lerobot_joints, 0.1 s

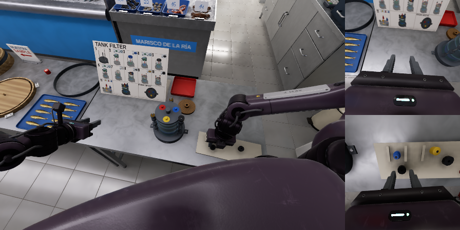R joints 81 72 -124 124 -55 -24 -18, 286 -284 54, 0 0 -100, -45 -89 0, 37. L joints 92 78 -122 124 -16 -21 -92, 496 216 187, 63 -33 -71, -47 -88 0, 40. Torso joints 877. Base. Head -17 58. Camera 120 -21 713, 50 -15 -85, -29 -96 0
{"right_j1.pos": 81.3, "right_j2.pos": 71.6, "right_j3.pos": -123.6, "right_j4.pos": 123.9, "right_j5.pos": -54.9, "right_j6.pos": -24.4, "right_j7.pos": -17.8, "right_grip.pos": 33, "left_j1.pos": 91.5, "left_j2.pos": 78.0, "left_j3.pos": -121.7, "left_j4.pos": 123.6, "left_j5.pos": -16.3, "left_j6.pos": -20.8, "left_j7.pos": -91.8, "left_grip.pos": 36, "t1.pos": 877.4, "forward.pos": 0.0, "left.pos": 0.0, "turn_left.pos": 0.0, "pan.pos": -16.9, "tilt.pos": 58.3}

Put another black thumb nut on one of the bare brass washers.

{"right_j1.pos": 80.0, "right_j2.pos": 70.9, "right_j3.pos": -124.0, "right_j4.pos": 122.7, "right_j5.pos": -52.7, "right_j6.pos": -25.0, "right_j7.pos": -18.8, "right_grip.pos": 33, "left_j1.pos": 91.7, "left_j2.pos": 78.2, "left_j3.pos": -121.6, "left_j4.pos": 123.8, "left_j5.pos": -16.6, "left_j6.pos": -20.8, "left_j7.pos": -91.7, "left_grip.pos": 36, "t1.pos": 876.2, "forward.pos": 0.0, "left.pos": 0.2, "turn_left.pos": 0.0, "pan.pos": -16.9, "tilt.pos": 58.3}
